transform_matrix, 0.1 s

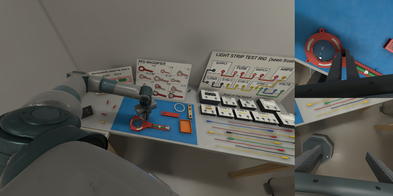R 449 -426 430, 0 0 -100, 0 -100 0, 128. L 452 273 46, 0 0 -100, 87 -49 0, 11. Base. Head 33 50. Camera 119 42 755, 54 35 -77, 55 -84 0
right matrix: 1.000 0.000 -0.002 0.449 0.000 -1.000 0.002 -0.426 -0.002 -0.002 -1.000 0.430; gripper: 0.128
left matrix: 0.493 0.870 -0.001 0.452 0.870 -0.493 0.000 0.273 0.000 -0.001 -1.000 0.046; gripper: 0.011
base: 0.000 0.000 0.000
head: 0.580 0.872

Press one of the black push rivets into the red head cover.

right matrix: 1.000 0.001 -0.001 0.449 0.001 -1.000 0.002 -0.427 -0.001 -0.002 -1.000 0.430
left matrix: 0.494 0.870 0.000 0.452 0.870 -0.494 0.000 0.272 0.000 0.000 -1.000 0.046; gripper: 0.006
head: 0.578 0.872
